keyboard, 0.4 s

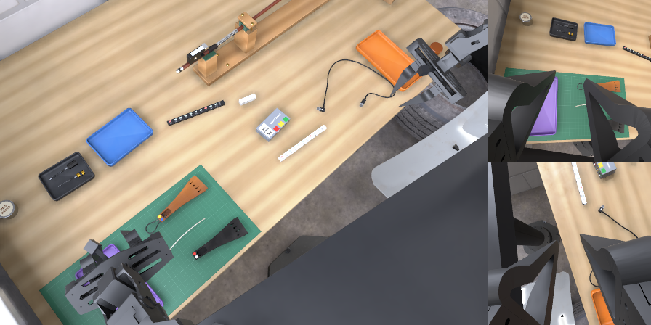R 407 703 438, -47 85 -21, -59 -13 80, 29. L -163 659 102, -36 76 54, 84 0 55, 38. Camera 841, 8 93 36, 100 -9 0

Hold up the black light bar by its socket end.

R> a4 f21 w19 k2 q6 l1 L> d32 f23 w77 k1 e16 j2
